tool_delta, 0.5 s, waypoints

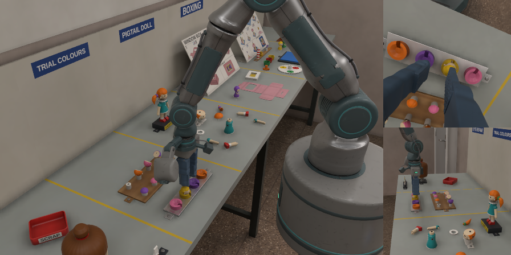R -27 699 845, 0 100 -1, -43 -1 -90, 31. Base. Camera 760, 0 51 86, 100 1 0

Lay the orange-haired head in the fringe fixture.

R456494465476502435503 B500500500
